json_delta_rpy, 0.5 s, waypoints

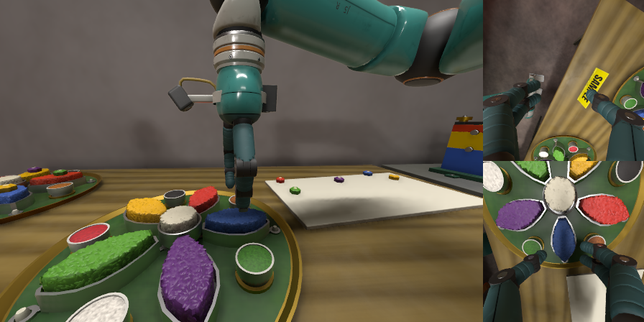R 393 -78 84, 1 0 -100, 99 -14 1, 51, tips 0 -35 146, 12 33 147, -12 33 147. L 304 442 153, 0 1 -100, 99 17 0, 70, tips 0 44 145, 12 -43 146, -12 -43 147. Base. Camera 187 -25 171, 94 -26 -23, -26 -96 0

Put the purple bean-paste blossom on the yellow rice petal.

{"right": {"position": {"x": -0.4, "y": 0.0, "z": 7.9}, "rotation": {"roll": 0.0, "pitch": 0.1, "yaw": 0.4}, "grip": 0.52, "thumb": {"thumb_x": 0.0, "thumb_y": -12.0, "thumb_z": 3.0}, "index": {"index_x": 0.0, "index_y": 12.0, "index_z": 2.0}, "middle": {"middle_x": 0.0, "middle_y": 12.0, "middle_z": 2.0}}, "left": {"position": {"x": -0.4, "y": -0.3, "z": 0.0}, "rotation": {"roll": -0.1, "pitch": -0.8, "yaw": 0.0}, "thumb": {"thumb_x": 0.0, "thumb_y": -0.1, "thumb_z": -0.1}, "middle": {"middle_x": 0.0, "middle_y": -0.7, "middle_z": -0.1}}, "base": {"forward": 0.1, "left": 0.1, "turn_left": 0.0}}
